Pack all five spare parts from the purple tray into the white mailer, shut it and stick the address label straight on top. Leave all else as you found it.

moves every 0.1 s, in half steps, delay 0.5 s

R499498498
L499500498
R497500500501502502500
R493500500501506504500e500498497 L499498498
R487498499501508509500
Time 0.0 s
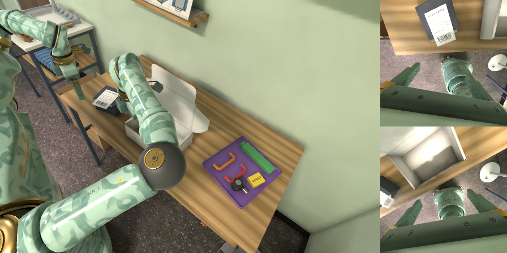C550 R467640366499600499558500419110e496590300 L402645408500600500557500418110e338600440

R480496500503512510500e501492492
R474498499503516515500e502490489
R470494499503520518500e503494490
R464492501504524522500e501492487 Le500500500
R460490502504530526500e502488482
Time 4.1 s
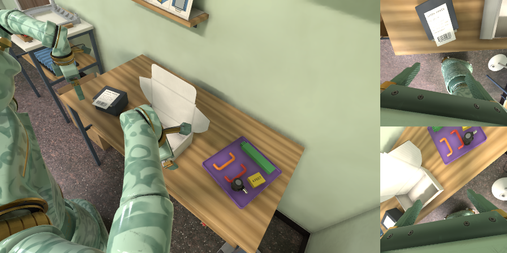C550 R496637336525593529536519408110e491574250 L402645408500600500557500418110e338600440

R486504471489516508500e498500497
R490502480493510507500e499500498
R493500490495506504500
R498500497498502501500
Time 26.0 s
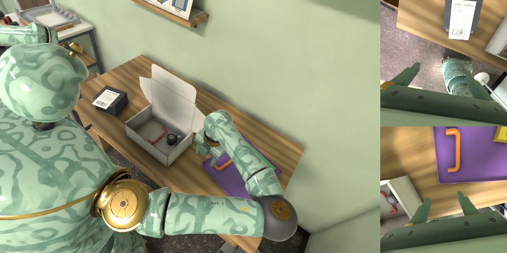C550 R535672353497600503573505432064e557612282 L395645404500600500587500450110e323601406

R515498513500504497500
hold
hold
R500500500
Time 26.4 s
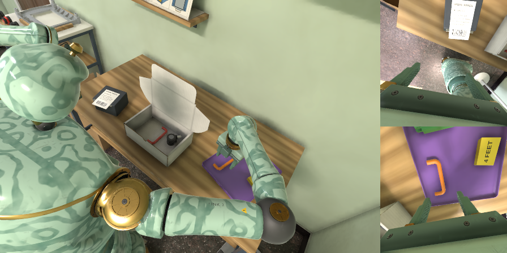C550 R555677357498600501565502424064e557614284 L395645404500600500587500450110e323600406

R500504500500500500481
R500528503
R502550504500500500475
R502558504
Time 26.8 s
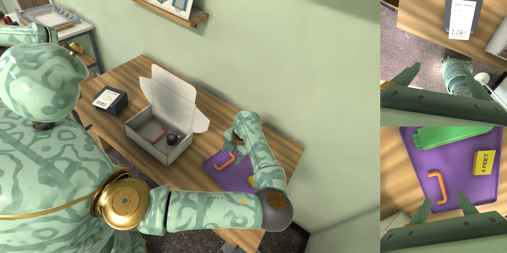C550 R560677360500600500561500421064e557613288 L395645404500600500587500450110e323600406

R500552503
R500542500
R500532500
R500518500
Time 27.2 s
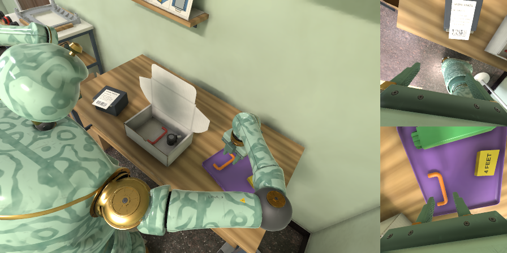C550 R560682361500600500562500421034e557614289 L395645404500600500587500450110e323600406

hold
hold
R500498500500500500467
hold
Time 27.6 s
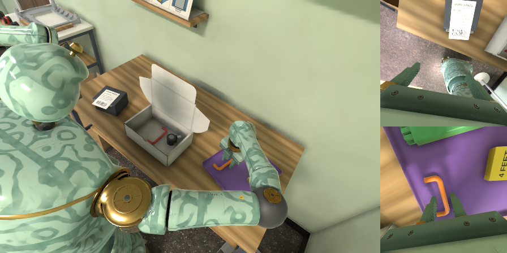C550 R560692361500600500561500421034e558618291 L395645404500600500587500450110e323600406

hold
hold
R500498497
hold
hold
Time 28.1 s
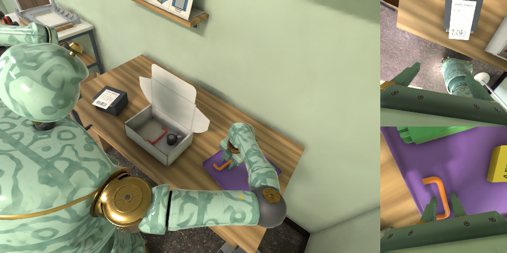C550 R560694361500600500561500421034e558619292 L395645404500600500587500450110e323600406

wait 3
R498498499
hold
hold
R500484500
R498468499
R490442493501498498500
R479426485504494498500e498472469
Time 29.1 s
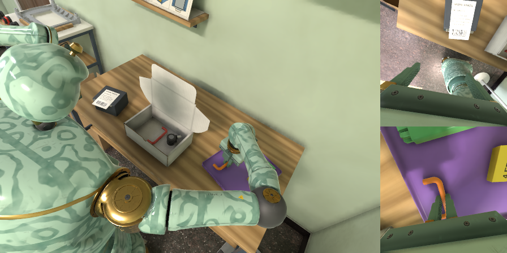C550 R560694361500600500561500421011e558619292 L395645404500600500587500450110e323600406

R452432471506488495500e496474450
R423450460507484493500
R406460467505482496500
R400460482500484503500
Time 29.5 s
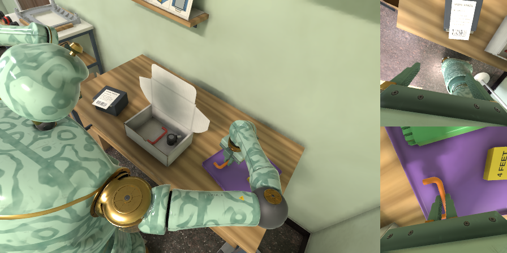C550 R560689361500600500562500421011e558618291 L395645404500600500587500450110e323600406

R396464502498488506500
R393468519495490507500
R394474535494492505500
R397480547494492505500
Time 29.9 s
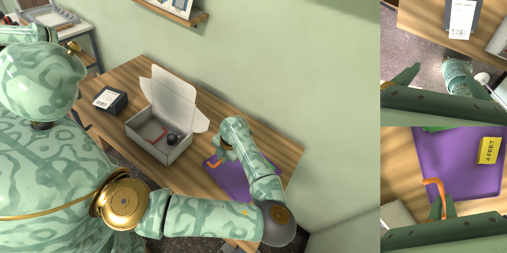C550 R547676355504600506569501427011e557614281 L395645404500600500587500450110e323600406

R400486557495494507500
R405492565497496505500e470466614
R410498571498496503500
R412500575
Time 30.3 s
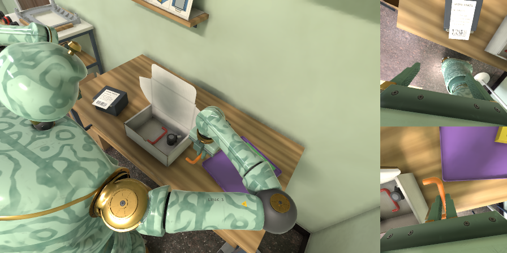C550 R528669355501600505575502433011e557610287 L395645404500600500587500450110e323600406

R414504579500498500500
R419508579
R422512582503498500500
R427520581503496500500
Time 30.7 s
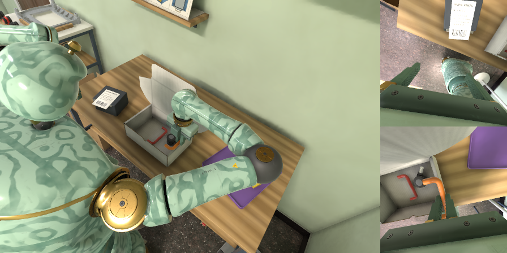C550 R505666369499600500578501437011e553602311 L395645404500600500587500450110e323600406

R442544564503498500500
R460570543503500500500
R480588520503500500500
R493592507
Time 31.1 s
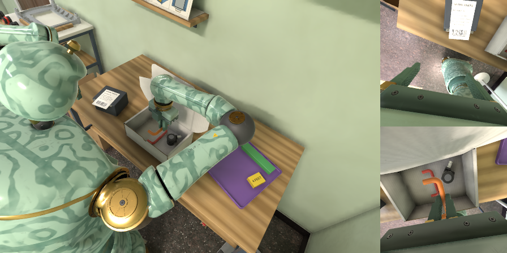C550 R487667385499600498579500438011e541599334 L395645404500600500587500450110e323600406

R499574502
R500550500
R498528499
R498514499
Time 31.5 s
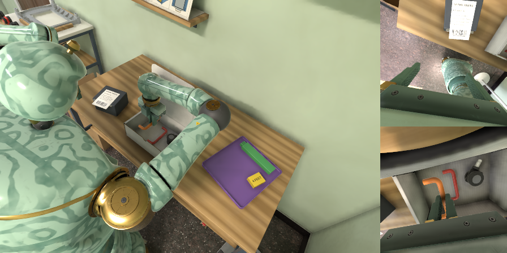C550 R476678397500600499579499439011e528605349 L395645404500600500587500450110e323600406

hold
hold
hold
R501498498500500500513
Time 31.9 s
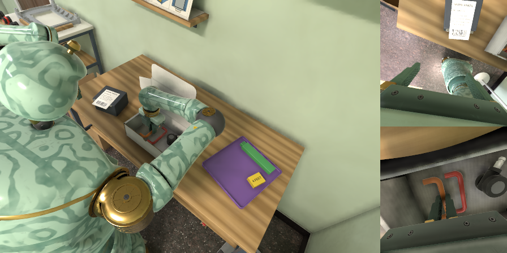C550 R476693398500600500579500439011e527615351 L395645404500600500587500450110e323600406

hold
hold
hold
R498490499
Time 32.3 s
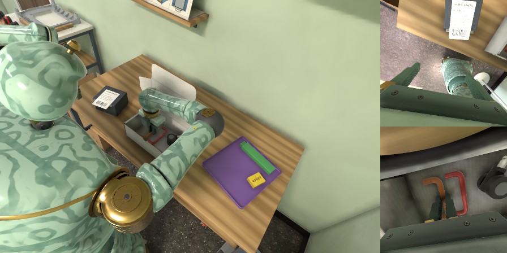C550 R476694398500600500579500439011e527617352 L395645404500600500587500450110e323600406

R498470499
R501442498
R502412497500498500500
R515406479501494498504
R535422451501486498500e544454453
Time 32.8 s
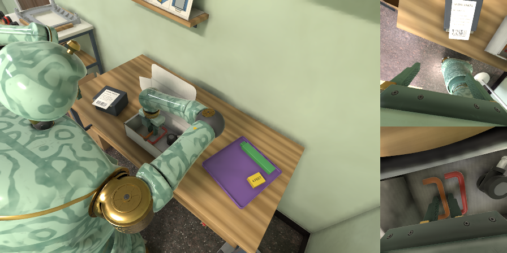C550 R476694398500600500579500439024e527617351 L395645404500600500587500450110e323600406

R553446430501480498504e558474436
R565466419500476497500
R572476416498474496505
R578482418498474496500
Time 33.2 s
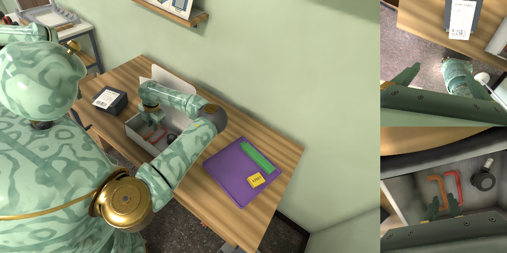C550 R476682398500600500580500439024e528609350 L395645404500600500587500450110e323600406

R586486424496472495505
R592490430495470494500
R597494437492470494505
R603498446490470493500
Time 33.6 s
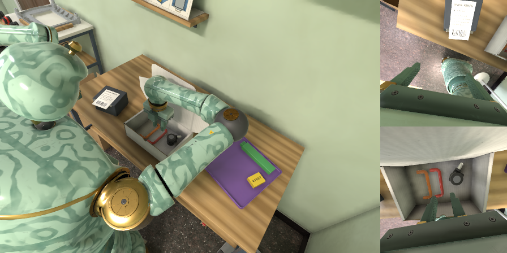C550 R487669385501600502587500451032e540601336 L395645404500600500587500450110e323600406

R606502455491470491506
R610506463491468491500
R612508474492468494506
R615510484492468494500
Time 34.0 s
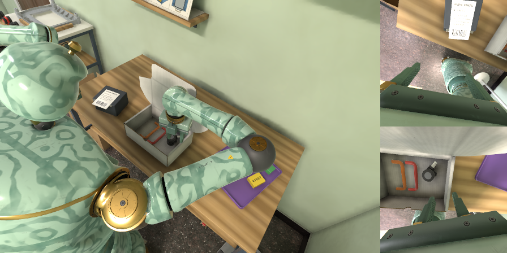C550 R505666368504600501595497470042e552602315 L395645404500600500587500450110e323600406

R613514493493468495505
R615516501494466498500
R613518507496468499500
R612518516497468500500
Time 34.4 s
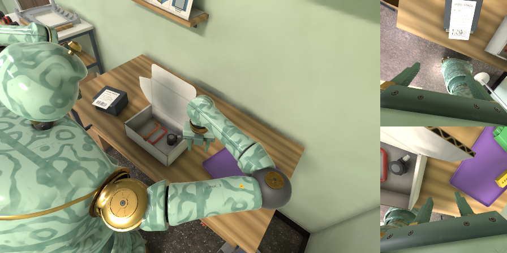C550 R527666359509600498599491493053e556607296 L395645404500600500587500450110e323600406

R610518522498468503500
R608518528499468504500
R604520533501468508503
R602518536503466510500
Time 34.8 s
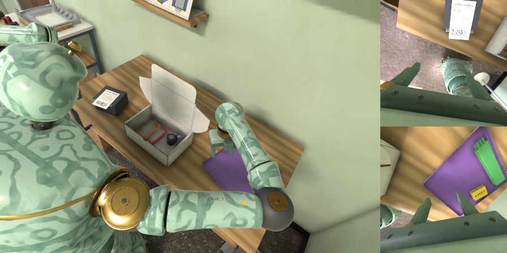C550 R552668357511599496598490518064e557613288 L395645404500600500587500450110e323600406

R587516533503470510500
R563514525503480507500
R537508514503488502500
R517504504
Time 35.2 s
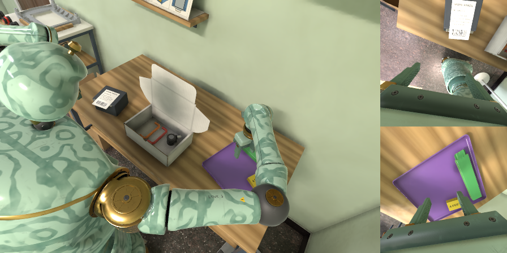C550 R575672363508600497591494541064e557616293 L395645404500600500587500450110e323600406

hold
R501500498498500499500
hold
hold
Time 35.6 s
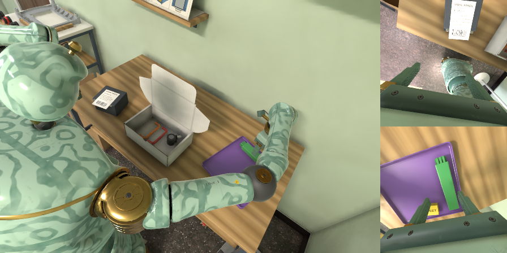C550 R593675370500600500581501559067e555620308 L395645404500600500587500450110e323600406

R500536500500498500493
R502570501500496500492
R502572501500496500500
R500550500
